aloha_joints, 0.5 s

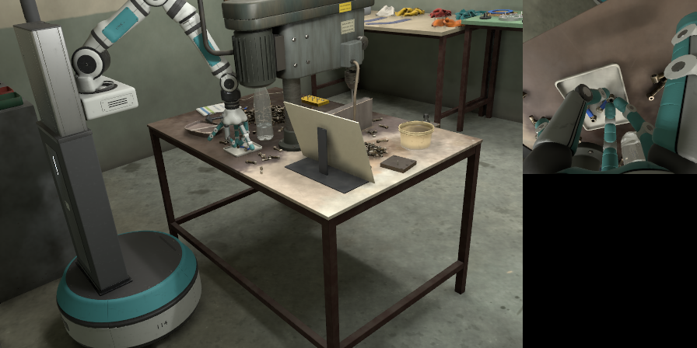R joints 34 46 108 0 26 -50, 469 -279 27, 0 0 -100, 96 26 0, 12, tips 0 -14 147, 112 -37 129, 8 12 147, -7 12 146, -110 -35 132. Torso joints 659. Base. Camera -490 -1823 728, 51 75 -42, 80 -60 -9
[0.600, 0.800, 1.883, -0.003, 0.456, -0.865, 0.08, 0.000, -0.014, 0.147, 0.112, -0.037, 0.129, 0.008, 0.012, 0.147, -0.007, 0.012, 0.146, -0.110, -0.035, 0.132, 0.659, 0.000, 0.000, 0.000]

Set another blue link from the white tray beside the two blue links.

[0.618, 0.781, 1.913, -0.004, 0.447, -0.864, 0.08, 0.000, -0.014, 0.147, 0.113, -0.037, 0.129, 0.009, 0.012, 0.146, -0.010, 0.012, 0.147, -0.113, -0.036, 0.128, 0.659, 0.000, 0.000, 0.000]
